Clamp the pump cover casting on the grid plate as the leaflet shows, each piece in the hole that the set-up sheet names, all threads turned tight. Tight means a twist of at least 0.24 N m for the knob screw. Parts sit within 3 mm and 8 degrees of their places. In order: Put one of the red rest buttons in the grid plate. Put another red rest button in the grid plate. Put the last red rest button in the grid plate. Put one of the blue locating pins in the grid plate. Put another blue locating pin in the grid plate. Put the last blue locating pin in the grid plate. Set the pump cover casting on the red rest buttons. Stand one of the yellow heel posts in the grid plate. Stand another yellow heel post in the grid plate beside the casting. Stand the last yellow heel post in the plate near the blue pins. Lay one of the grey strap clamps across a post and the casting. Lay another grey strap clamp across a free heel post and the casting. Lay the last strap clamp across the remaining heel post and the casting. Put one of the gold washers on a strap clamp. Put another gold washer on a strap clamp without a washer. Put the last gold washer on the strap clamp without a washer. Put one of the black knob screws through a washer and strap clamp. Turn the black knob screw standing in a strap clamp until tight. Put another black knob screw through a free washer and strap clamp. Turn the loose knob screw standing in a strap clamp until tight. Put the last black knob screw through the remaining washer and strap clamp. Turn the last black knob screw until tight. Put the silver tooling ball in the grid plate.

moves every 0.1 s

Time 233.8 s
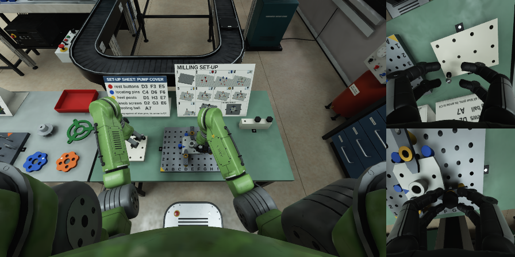C560 R515679327500600499600500497025t519479646i518520646m482521646r482480646e544628257 L425672333500600500406500535034t519525631i518475630m482474631r482525631e446626261 E500560

R500500499500441500500
R501500499500441501500
R501500499500441501500
R501499499501454500500
R500499499501477500500
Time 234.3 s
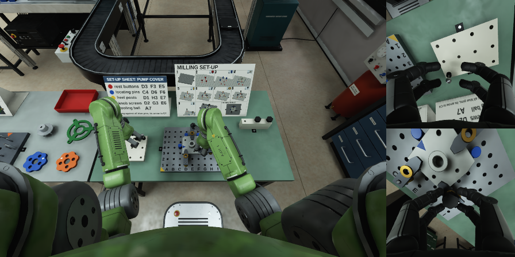C560 R515679327500600500561500579025t519479646i518520646m482521646r482480646e544624256 L425672333500600500406500535034t519525631i518475630m482474631r482525631e446626261 E500560

Re499494501
hold
hold
hold
Rt500503500i500496500m500495500r500504500
hold
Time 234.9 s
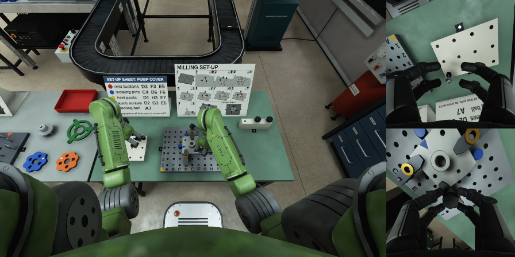C560 R515679327500600500560500580024t519480646i518520646m482520646r482480646e544623256 L425672333500600500406500535034t519525631i518475630m482474631r482525631e446626261 E500560

Rt500503500r500504500
Rt500503500i500496500m500495500r500504500
Rt500503500m500495500r500504500
Rt500503500i500496500m500495500r500504500
Rt500503501i500496501m500499500r500500501
Rt500503501i500499501
Rt500501500i500497499m500495499r500504499
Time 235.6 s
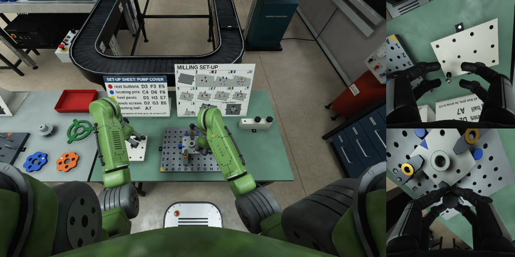C560 R515679327500600500560500580012t519486647i518514647m482514647r482485647e544623256 L425672333500600500406500535034t519525631i518475630m482474631r482525631e446626261 E500560

Rt500506497i500490495m500487495r500513495
Rt500509495i500485492m500482492r500518492
Ri500486494m500484493r500516493
R500499499500513500500
R500499498500537500500m500486494
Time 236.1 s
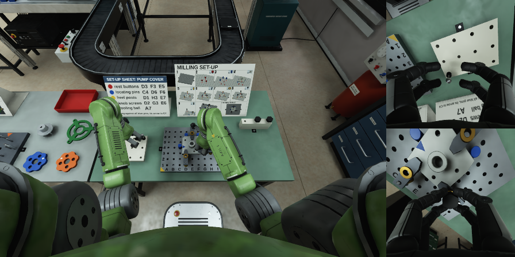C560 R515679327500600500570500571008t519488645i518512646m482511646r482487646e544623256 L425672333500600500406500535034t519525631i518475630m482474631r482525631e446626261 E500560

R500499499500554500500
R500499499500559500500i500486494m500485493r500515493
R500499499500560500500t499509496i500484493m500483492r500517492
R500499499500560500500t499511495i500482492m500481491r500519491
R500499499500560500500i500481491m500480490r500520490
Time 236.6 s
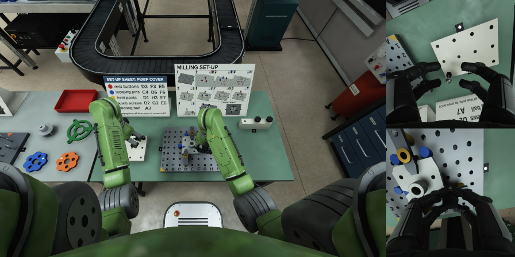C560 R515679327500600499596500471008t519488645i518512646m482511646r482488646e544627257 L425672333500600500406500535034t519525631i518475630m482474631r482525631e446626261 E500560

R500499499501560500500
R500499499501560500500r500520491
R500499499500560500500
R501499500500561500500
R501499500500560500500
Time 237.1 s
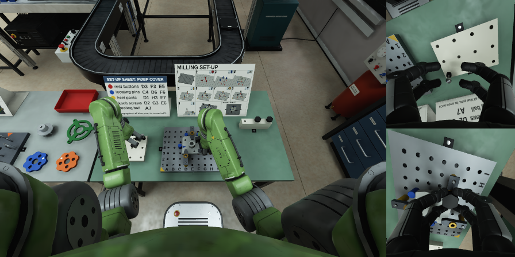C560 R515679327499600500516500401007t519488645i518511645m482510646r482488646e544632257 L425672333500600500406500535034t519525631i518475630m482474631r482525631e446626261 E500560

R501499500500560500500
R501499500500560500500
R501499500500560500500
R501499499500560500500
R501499499500560500500
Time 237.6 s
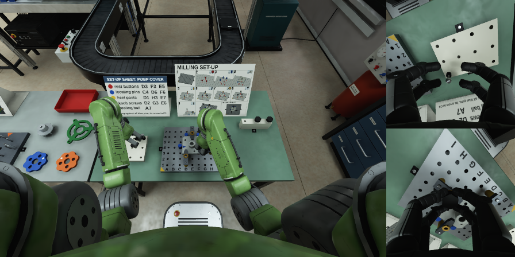C560 R515679327500600501419500441007t519488645i518511645m482510646r482488646e544635258 L425672333500600500406500535034t519525631i518475630m482474631r482525631e446626261 E500560

R501499499500560500500
R501499499500560500500
R501499499500561500500
R501499499500560500500
R501499499500560500500
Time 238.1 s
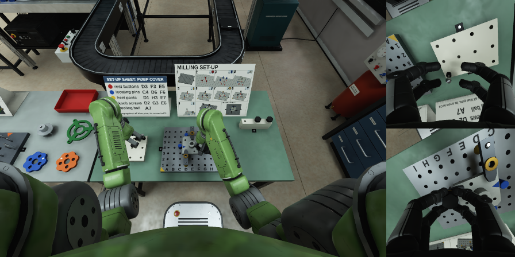C560 R515679327500600501407500536007t519488645i518511645m482510646r482488646e543638259 L425672333500600500406500535034t519525631i518475630m482474631r482525631e446626261 E500560

R501499498500560500500
R501499498500560500500
R501499498500560500500
R501499498500560500500
R501499498500560500500
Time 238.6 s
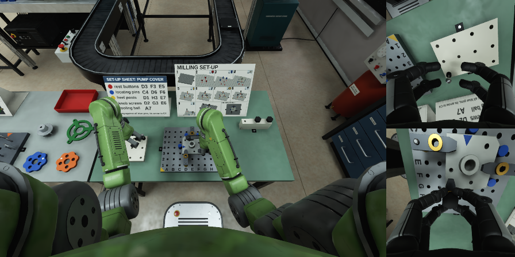C560 R515679327501600500490500600007t519488645i518511645m482510646r482488646e543641259 L425672333500600500406500535034t519525631i518475630m482474631r482525631e446626260 E500560

R501499498500561500500t499512495m500481492
R501499498500547500500
R500499498500523500500
hold
Rt499509496i500484493m500484493r500516493
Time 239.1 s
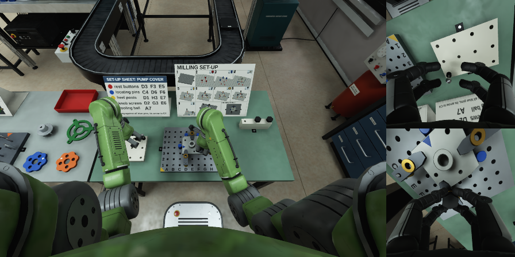C560 R515679327501600500553500585007t519488645i518512646m482510646r482488646e543642260 L425672333500600500406500535034t519525631i518475630m482474631r482525631e446626261 E500560

Rt499511495i500482492m500482492r500518492
R500499499500500500500t500505497i500491496m500491496r500509496
Rt500501500i500499500m500499500r500501500
Rt500499500i500501500m500501500r500499500
Rt500499500i500501500m500502500r500499500
R500499499500498500500t500498499i500501499r500499499
R500499499500494500500t500497500i500502500m500502500r500498500
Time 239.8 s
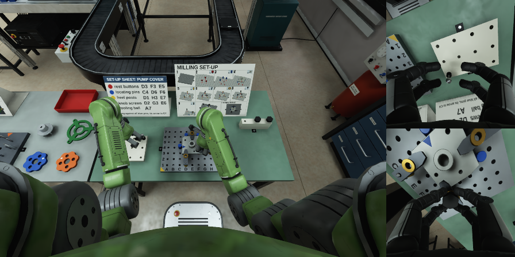C560 R515679327501600499552500585012t519486645i518514646m482513647r482486646e543642260 L425672333500600500406500535034t519525631i518475630m482474631r482525631e446626261 E500560

R500500499500480501500t499494501i500505500m500508500r500494500
R501500499500460501500t499494501i500506500m500509500r500493500
R501499499501446500500t499497501m500509500
R501499499501441500500i500502500m500503500r500498500
R500499499500441500500i500500501
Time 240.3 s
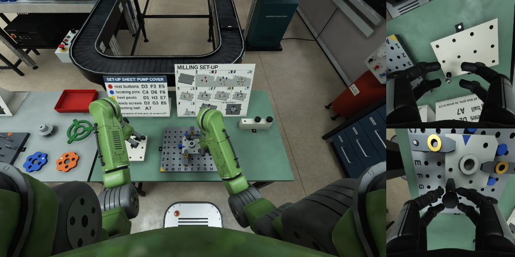C560 R515679327500600500482500598024t518480647i518520646m482522647r482479646e543641259 L425672333500600500406500535034t519525631i518475630m482474631r482525631e446626261 E500560

R500500499500441500500m500498500
R501500499500441500500
R501500499500440500500t500499500
R501499499500441500500
R500499499500441500500
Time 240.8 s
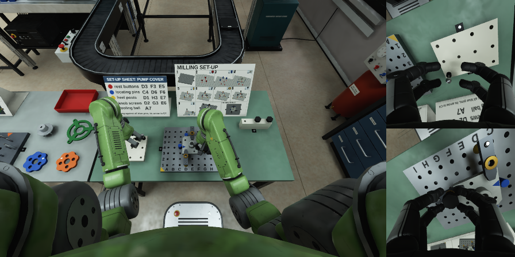C560 R515679327500600500404500528024t518480647i518520647m482520647r482480646e543639259 L425672333500600500406500535034t519525631i518475630m482474631r482525631e446626261 E500560

R500500499500441500500
R500500499500441500500
R501499499500441500500
R501499499500441500500
R501499499500441500500
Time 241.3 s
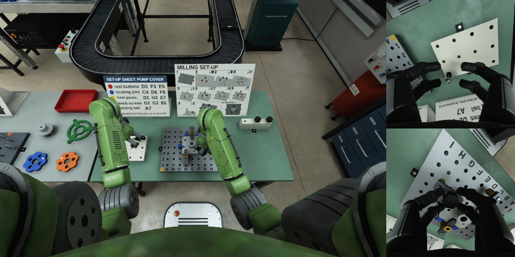C560 R515679327500600500423500436024t518480647i518520647m482520647r482480646e544636258 L425672333500600500406500535034t519525631i518475630m482474631r482525631e446626261 E500560

R500500498500441500500
R500499499500441500500
R500499499500440500500
R501499499500441501500
R501500499500441501500
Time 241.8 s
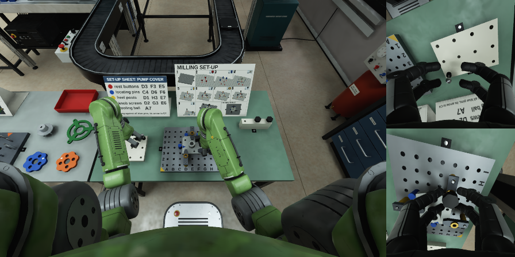C560 R515679327500600499532499405024t518480647i518520647m482520647r482480646e544632258 L425672333500600500406500535034t519525631i518475630m482474631r482525631e446626261 E500560

R501500499501441500500
R500499499501440500500
R500499499500441500500
R500499499500441500500
R501500499500441500500
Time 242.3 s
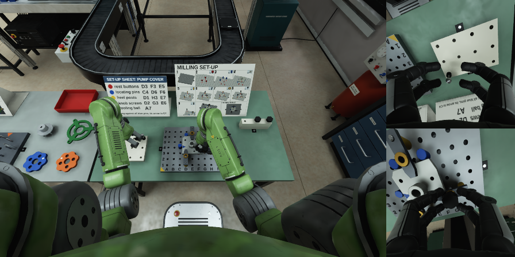C560 R515679327501600500599499485024t518480647i518520647m482520647r482480646e544628257 L425672333500600500406500535034t519525631i518475630m482474631r482525631e446626261 E500560

R501500499500441501500
R501499499500441501500
R500499499500440500500
R500499499500453500500
R501500499500477500500
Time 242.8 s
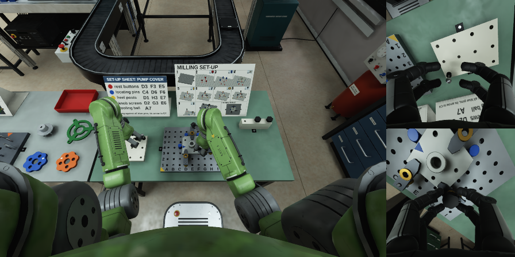C560 R515679327501600500564500577024t518480647i518520647m482520647r482480646e544624257 L425672333500600500406500535034t519525631i518475630m482474631r482525631e446626261 E500560

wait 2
R500499499
hold
Rt500503500i500497500m500497500r500502500
Rt500505500i500494500m500495500r500504500
Rt500505500m500495500r500504500
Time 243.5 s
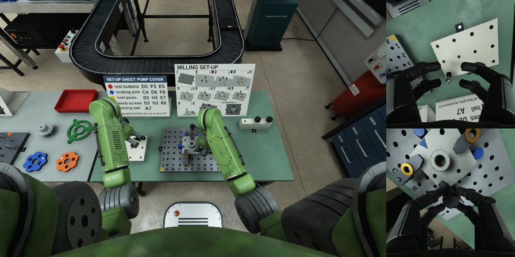C560 R515679327500600500560500580019t518482647i518518647m482518647r482481646e544624256 L425672333500600500406500535034t519525631i518475630m482474631r482525631e446626261 E500560

Rt500505500i500494500m500495500r500504500
Rt500505500i500494499m500495500r500504500
Rt501500500i500499499m500495500r500504500
Rm500498499r500504500
Rt500499499m500500499r500502500
Rt500508498i500490497m500492497r500507498
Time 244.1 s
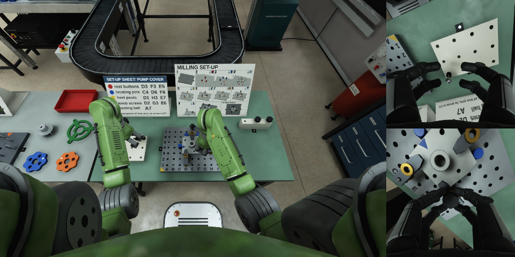C560 R515679327500600500560500580014t519485647i518515647m482514647r482486647e544624256 L425672333500600500406500535034t519525631i518475630m482474631r482525631e446626261 E500560

Rt499512496i500484494m500486494r500512494
R500499499500503500500t500513495i500482493m500483493r500514493
R500499499500524500500e500497500 Le500501500
R500499499500547500500
R500499499501558500500t499512495i500482492m500484493r500514494
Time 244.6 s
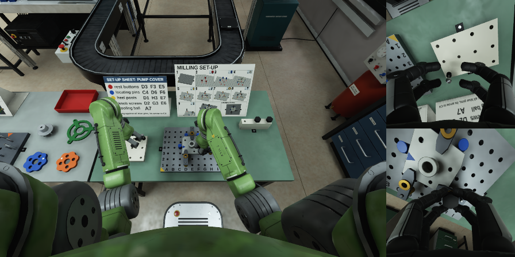C560 R515680327500600499589500545009t519488646i518512646m482511646r482488645e544624257 L425672333500600500406500535034t519525631i518475630m482474631r482525631e446627261 E500560

R500499499501560500500t499513494i500480491m500482492r500516493
R500499499500560500500t499515494i500478490m500480491r500518492
R501499500500560500500
R501499500500560500500
R501499500500560500500t500515493
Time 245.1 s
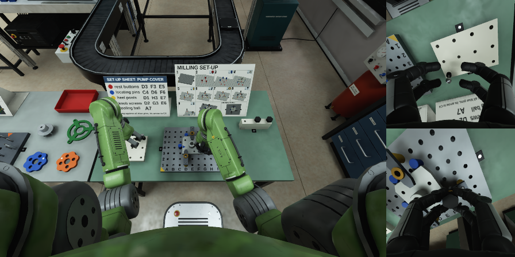C560 R515680327500600500587500451008t519488647i518512646m482510646r482489645e544629257 L425672333500600500406500535034t519525631i518475630m482474631r482525631e446627261 E500560

R501499500500561500500
R501499500500561500500
R501499500500560500500
R501499500500560500500
R501499500500560500500
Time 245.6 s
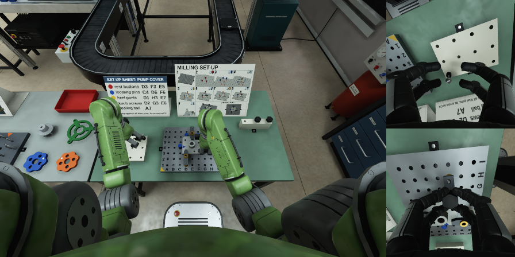C560 R515680327499600500483500401005t520490646i518511646m482510646r482489645e544633257 L425672333500600500406500535034t519525631i518475630m482474631r482525631e446627261 E500560

R501499500500560500500
R501499499500561499500
R502499499500561500500
R502499499500560500500
R502499499500560500500
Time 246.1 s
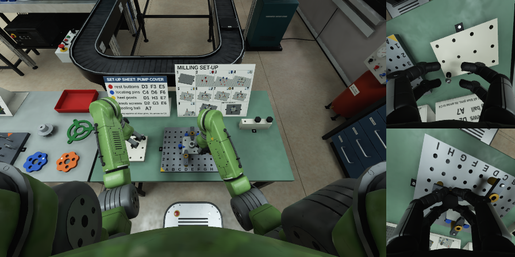C560 R515680327500600500408500461004t520490645i518511646m482510646r482489645e544636258 L425672333500600500406500535034t519525631i518475630m482474631r482525631e446627261 E500560

R502499499500561500500
R502499499500560500500
R501499499500560500500
R501499498500560500500
R501499498500560500500
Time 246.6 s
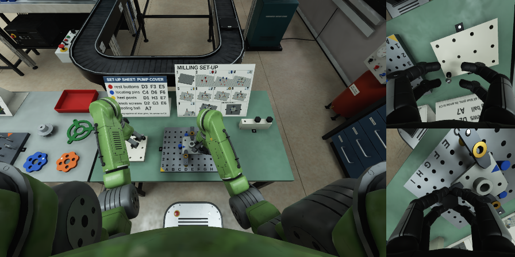C560 R515680327500600501432500573004t520490645i518511646m482510646r482489645e543639258 L425672333500600500406500535034t519525631i518475630m482474631r482525631e446627261 E500560

R501499498500560500500
R501499498500560500500
R501499498500560500500
R501499498500560500500
R500499498500556500500
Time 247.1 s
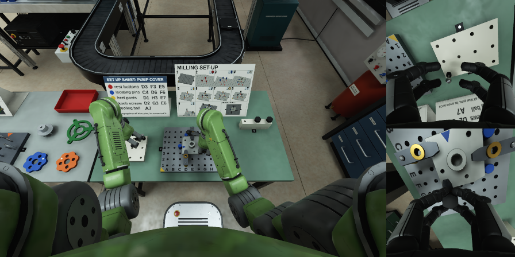C560 R515680327501600500524500597004t520490645i518511646m482509646r482489645e543641259 L425672333500600500406500535034t519525631i518475630m482474631r482525631e446627261 E500560

R500499498500535500500
R500499498500513501500
hold
R500499499500500500500
hold
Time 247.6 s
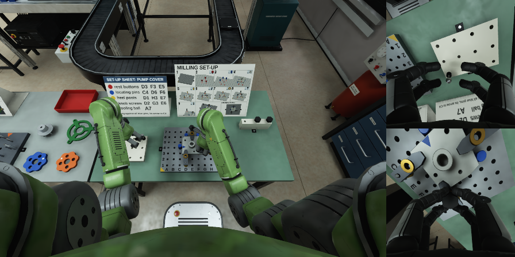C560 R515680327500600500554500584004t520490645i518511646m482509646r482489645e543642259 L425672333500600500406500535034t519525631i518475630m482474631r482525631e446627261 E500560

hold
Rt499512494i500480490
R500498498t499507497i500487494m500488494r500512495
R500498498500501500500t499497500i500499499m500501499r500500499
R500498499500500500500t499491501i500508500m500510501r500492501
R500498499500496500500t499490501i500509500m500511501r500491501
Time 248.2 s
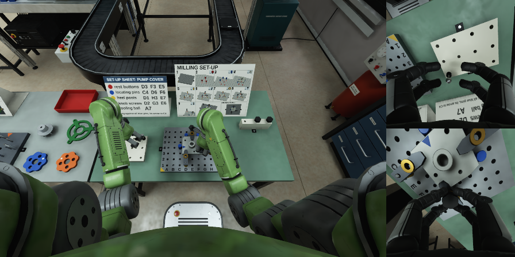C560 R515680327500600500553500585013t520485646i518514646m482514646r482485646e543642259 L425672333500600500406500535034t519525631i518475630m482474631r482525631e446627261 E500560

R500499498500488500500t498490501i500510500m500511501r500491501
R500500498500470500500t499496500i500505500m500505500
R501500499500451500500t499500500m500501500r500499500
R501500500500442500500i500499501m500499500
R501500499500441500500t500501500
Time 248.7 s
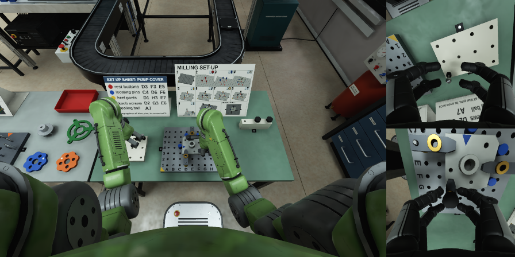C560 R515680327501600500482500598025t518480647i518521647m482521647r482479647e543641259 L425672333500600500406500535034t519525631i518475630m482474631r482525631e446627261 E500560

R501499499500441500500i500499500m500499500
R500499499500441501500
R500499499500440500500
R501500499500440500500
R501499499500441500500
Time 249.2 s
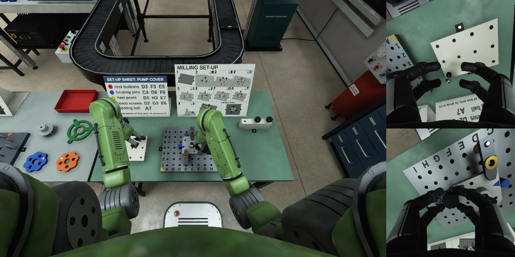C560 R515680327500600500404500529024t518480646i518520646m482520647r482479647e543639259 L425672333500600500406500535034t519525631i518475630m482474631r482525631e446627261 E500560

R500500499500441500500
R500500499500441500500
R500499499500441500500
R501499499500441500500
R501499499500441500500
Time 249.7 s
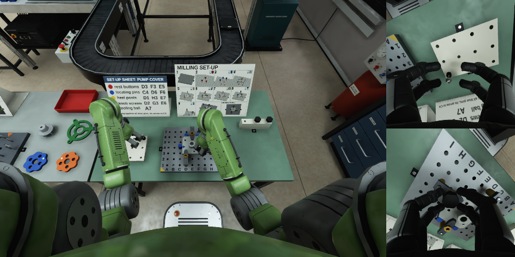C560 R515680327500600500431500428024t518480646i518520646m482520647r482479647e544636258 L425672333500600500406500535034t519525631i518475630m482474631r482525631e446627261 E500560

R501500499500440500500
R500500499500440500500
R500500499500441500500
R501499499500441501500
R501499499500441501500
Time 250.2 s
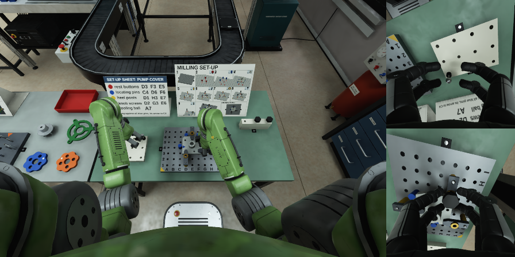C560 R515680327499600499532500405024t518480646i518520646m482520647r482479647e544632258 L425672333500600500406500535034t519525631i518475630m482474631r482525631e446627261 E500560

R501499499500440500500
R500499499501440500500
R500500499501441500500
R500500499500441500500
R500499499500440500500
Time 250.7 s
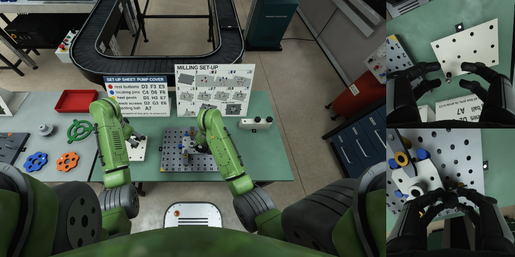C560 R515680327500600500597499475024t518480646i518520646m482520647r482479647e544629257 L425672333500600500406500535034t519525631i518475630m482474631r482525631e446627261 E500560

R501499499500441501500
R501499499500441501500
R501499499500441500500
R500500499500445500500
R500500499500465500500
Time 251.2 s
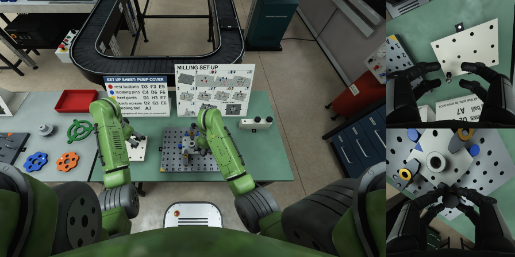C560 R515680327500600499563500578024t518480646i518520646m482520647r482479647e544625257 L425672333500600500406500535034t519525631i518475630m482474631r482525631e446627261 E500560

hold
hold
R501499499500500500500
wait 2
Rt500503500i500498500m500497500r500503500
Rt500505500i500496500m500495500r500505500
Rm500495500
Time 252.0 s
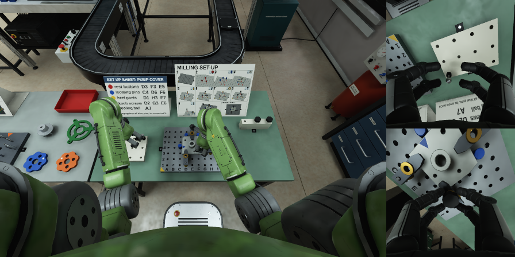C560 R515680327501600499559500581020t518482646i518518646m482518647r482482647e544624257 L425672333500600500406500535034t519525631i518475630m482474631r482525631e446627261 E500560

Rt500505500i500496500m500495500r500505500
Rt500502500i500496500m500495500r500505500
Rt500499500i500496500m500495500r500505500
Rt500499500i500501500m500499500r500505500
Rt500502499i500499499m500498499r500501499
R500500499t500508497i500491496m500490496r500509496
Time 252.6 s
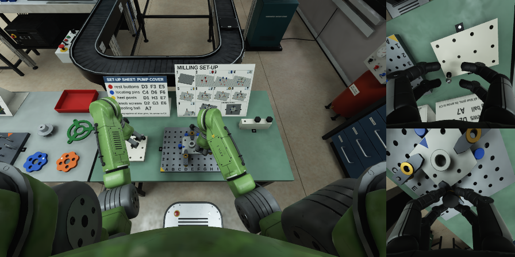C560 R515680327501600499559500581016t518484647i518516647m482514647r482487647e544624257 L425672333500600500406500535034t519525631i518475630m482474631r482525631e446627261 E500560

Rt500512496i500484494m500484493r500515493
R500499499501504500500t500511496m500484493
R500499500501524500500m500486494e500499500 Le500501500
R500499500500547500500
R500499499500558500500t500510496i500486494m500486494r500514494
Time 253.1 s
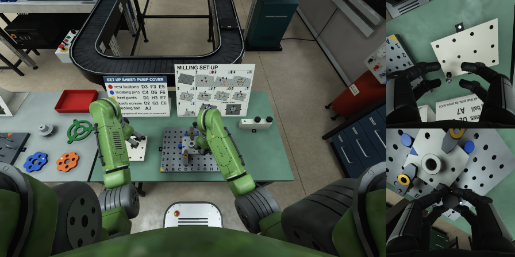C560 R515680327500600500583500556008t519488646i518512646m482510646r482490646e544624257 L425672333500600500406500535034t519525631i518475630m482474631r482525631e446627261 E500560

R500499499500560500500t499511495i500484493m500484492r500516492
R500499499500560500500t499512494i500482492m500482491r500518491
R501499500500560500500t499513494i500481491m500481491r500519491
R501499500501560500500
R501499500501560500500m500482491
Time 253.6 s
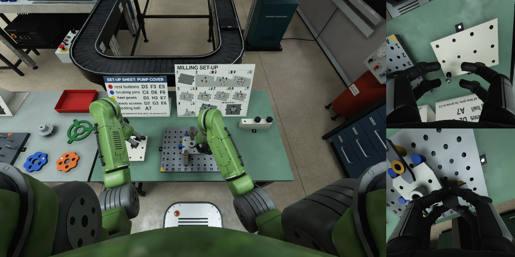C560 R515680327500600500587500451007t519489645i518511645m482509645r482490645e544629257 L425672333500600500406500535034t519525631i518475630m482474631r482525631e446627261 E500560

R501499500500560500500
R501499500500560500500
R501499500500560499500
R501499499500560499500
R501499499500560500500
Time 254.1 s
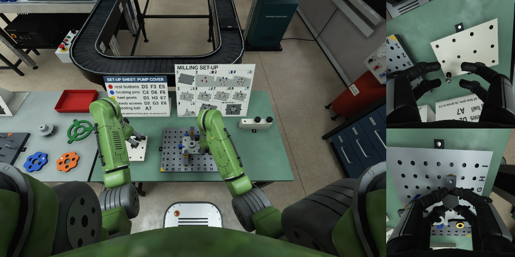C560 R515680327500600500495500400007t519489645i518511645m482509645r482490645e544633257 L425672333500600500406500535034t519525631i518475630m482474631r482525631e446627261 E500560

R501499499500560500500
R502499499500560500500
R502499499500560500500
R501499499500560500500
R501499498500560500500
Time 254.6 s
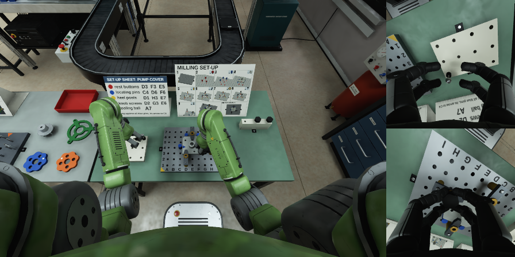C560 R515680327500600500409500459007t519489645i518512645m482509645r482491645e544636258 L425672333500600500406500535034t519525631i518475630m482474631r482525631e446627261 E500560

R501499498500560500500
R501499498500560500500
R501499498500560500500
R501499498500560500500
R501499498500560500500
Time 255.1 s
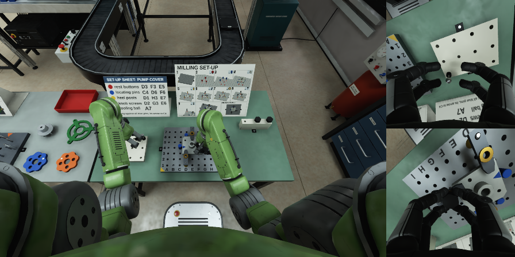C560 R515680327501600500423500563007t519489645i518512645m482509645r482491645e543639258 L425672333500600500406500535034t519525631i518475630m482474631r482525631e446627261 E500560

R501499498500560500500
R500499499500560500500
R500499499500560500500
R500499499500560500500
R500499499500556500500
